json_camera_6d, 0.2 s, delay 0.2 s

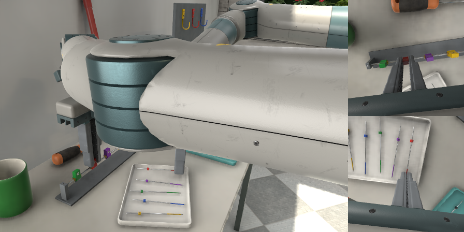R 13 133 669, -6 91 40, 3 -40 92, 1. L -200 105 642, -4 91 41, 44 -35 83, 14. Camera 426, 5 -91 -41
{"right": {"position": [0.013, 0.133, 0.669], "rotation": [-0.998, -0.064, 0.002, 0.027, -0.399, 0.917], "gripper": 0.001}, "left": {"position": [-0.200, 0.105, 0.642], "rotation": [-0.897, -0.217, 0.386, 0.440, -0.351, 0.826], "gripper": 0.014}}

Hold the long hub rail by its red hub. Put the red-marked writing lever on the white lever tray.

{"right": {"position": [0.013, 0.146, 0.676], "rotation": [-0.998, -0.058, 0.002, 0.025, -0.408, 0.913], "gripper": 0.000}, "left": {"position": [-0.200, 0.105, 0.642], "rotation": [-0.897, -0.217, 0.386, 0.441, -0.352, 0.825], "gripper": 0.000}}
